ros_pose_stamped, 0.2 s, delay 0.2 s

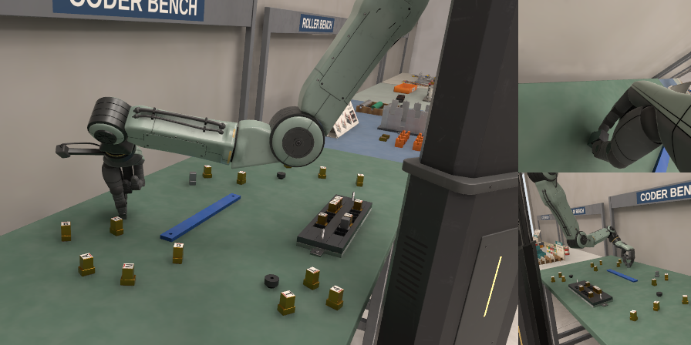R 461 394 893, 1 -13 -99, 92 -39 6, 5, tips 20 38 149, 22 72 150, 8 52 89, -13 48 79. Base. Camera -538 701 1323, 79 -53 -31, -53 -85 9
pose: {position: {x: 0.4614, y: 0.3938, z: 0.8926}, orientation: {x: 0.834, y: 0.548, z: -0.032, w: 0.059}}
gripper: {position: 0.0048}
thumb: {thumb_x: 0.0195, thumb_y: 0.0381, thumb_z: 0.1486}
index: {index_x: 0.0216, index_y: 0.0716, index_z: 0.1501}
middle: {middle_x: 0.0080, middle_y: 0.0524, middle_z: 0.0893}
ring: {ring_x: -0.0134, ring_y: 0.0485, ring_z: 0.0792}
base: {forward: 0.0000, left: 0.0000, turn_left: 0.000}

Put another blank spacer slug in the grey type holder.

pose: {position: {x: 0.4614, y: 0.3936, z: 0.9002}, orientation: {x: 0.834, y: 0.548, z: -0.032, w: 0.059}}
gripper: {position: 0.0000}
thumb: {thumb_x: 0.0210, thumb_y: 0.0523, thumb_z: 0.1441}
index: {index_x: 0.0238, index_y: 0.0568, index_z: 0.1452}
middle: {middle_x: 0.0080, middle_y: 0.0525, middle_z: 0.0822}
ring: {ring_x: -0.0134, ring_y: 0.0485, ring_z: 0.0743}
base: {forward: -0.0001, left: 0.0000, turn_left: 0.000}
